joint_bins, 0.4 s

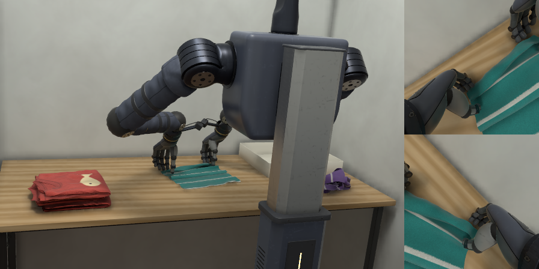R joints 51 12 -66 61 34 -57 38, 635 -39 23, -13 1 -99, 97 21 -12, 44, tips 15 17 124, 21 76 126, 4 76 126, -13 77 121, -27 79 109. L joints 44 32 -68 88 25 -67 67, 568 148 22, -11 -5 -99, -98 -14 11, 44, tips 15 -17 125, 21 -76 125, 4 -76 125, -13 -77 122, -28 -79 110. Torso joints 760. Base. Camera -1134 630 610, 91 -32 -24, -32 -95 7

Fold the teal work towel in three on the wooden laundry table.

130 126 129 123 137 120 122 117 128 128 128 128 128 128 128 128 128 128 128 128 128 128 128 130 127 130 125 143 124 120 117 128 128 128 128 128 128 128 128 128 128 128 128 128 128 128 128 128 128 128
